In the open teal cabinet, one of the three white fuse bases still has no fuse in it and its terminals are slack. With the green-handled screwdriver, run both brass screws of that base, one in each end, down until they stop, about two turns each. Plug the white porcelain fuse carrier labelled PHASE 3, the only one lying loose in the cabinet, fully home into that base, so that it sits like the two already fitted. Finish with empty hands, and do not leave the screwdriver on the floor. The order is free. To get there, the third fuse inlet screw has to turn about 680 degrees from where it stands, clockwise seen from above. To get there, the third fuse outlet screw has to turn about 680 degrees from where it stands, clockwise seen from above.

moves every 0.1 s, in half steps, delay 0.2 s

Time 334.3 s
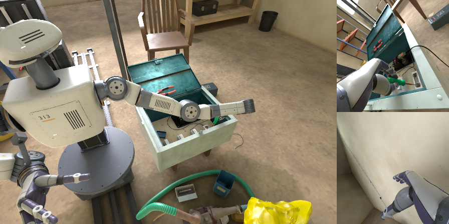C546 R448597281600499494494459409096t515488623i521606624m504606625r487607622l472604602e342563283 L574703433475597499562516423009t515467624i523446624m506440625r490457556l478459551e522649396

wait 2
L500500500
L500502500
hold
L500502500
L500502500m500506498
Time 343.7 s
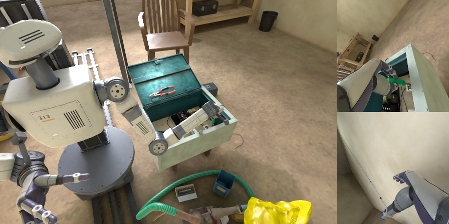C546 R449597281600499494494459409096t515488623i521606624m504606625r487607622l472604602e342563283 L570703433493597524429513431009t515467624i523446624m507440626r490457556l478459551e484687373

hold
hold
hold
hold
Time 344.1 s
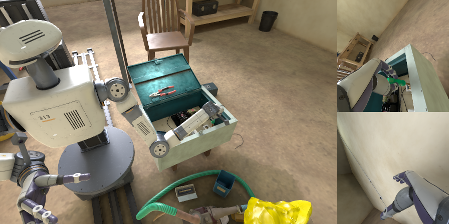C546 R448597281600499494494459409096t515488623i521606624m504606625r487607622l472604602e342563283 L570703433493597524429513431009t515467624i523446624m507440626r490457556l478459551e485685371

R500494500 L500494500
R500482500e500482500 L500480500e500482500
R500464500e500464500 L500462500e500464500
R500450500e498452502 L500450500e502452500
R500448500e496452504 L500448500e504454498
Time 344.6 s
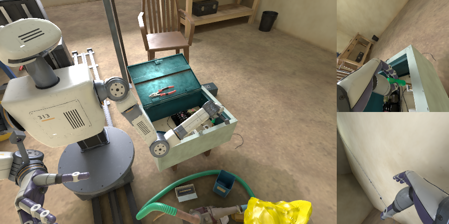C546 R448593281600499494494459409096t515488623i521606624m504606625r487607622l472604602e342559284 L570699433493597524429513431009t515467624i523446624m507440626r490457556l478459551e485682371

R500454500e496456502 L500452500e502456500
R500458500e500458500 L500458500e500458500
R500460500e500458500 L500460500e500458500
R500460500e502458500 L500460500e500458500
